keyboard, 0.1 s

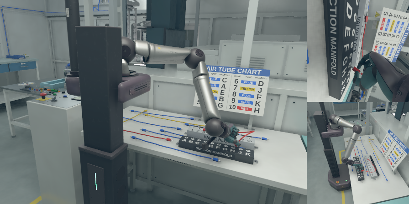R 428 488 951, 83 56 0, 0 0 100, 2, tips 19 33 107, 19 56 107, 6 45 63, -10 43 56, -22 41 51. Base. Camera 554, 1 29 96, 100 -2 0

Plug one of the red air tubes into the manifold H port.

> a1 f1 x1
